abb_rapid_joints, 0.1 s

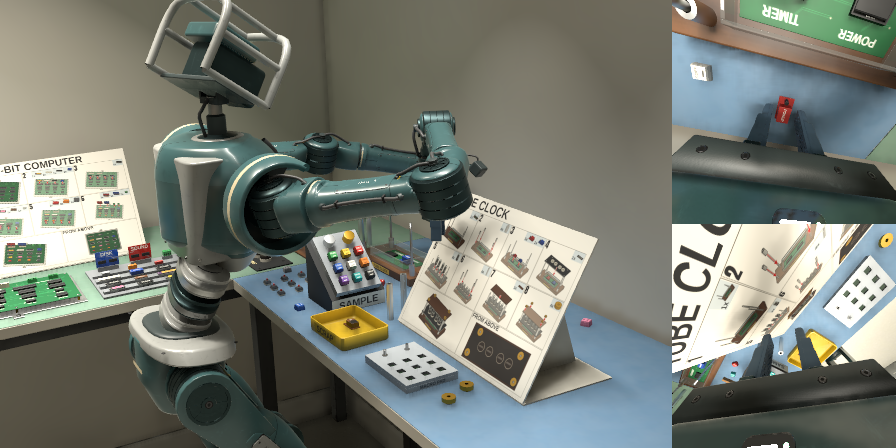R joints 108 58 -92 118 -75 98 -76, 382 -233 1007, 0 0 -100, -69 -73 0, 32. L joints 87 3 -110 31 105 -78 27, 631 117 824, 0 1 -100, 0 100 1, 32. Torso joints 340. Base. Camera -531 -1579 1512, 44 85 -28, 88 -47 -5
T_ROB_R: MoveAbsJ [108.1,58.3,-91.6,118.2,-74.8,97.7,-75.8], vmax, fine, tool0;
T_ROB_R: g_MoveTo 31.7;
T_ROB_L: MoveAbsJ [87.1,3.4,-109.6,31.2,105.2,-77.8,26.8], vmax, fine, tool0;
T_ROB_L: g_MoveTo 31.7;
Set_torso [339.9];
Set_base [0.0,0.0,0.0];

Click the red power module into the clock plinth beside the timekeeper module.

T_ROB_L: MoveAbsJ [86.6,3.2,-109.5,30.8,104.9,-77.4,26.6], vmax, fine, tool0;
Set_base [0.2,0.1,0.0];
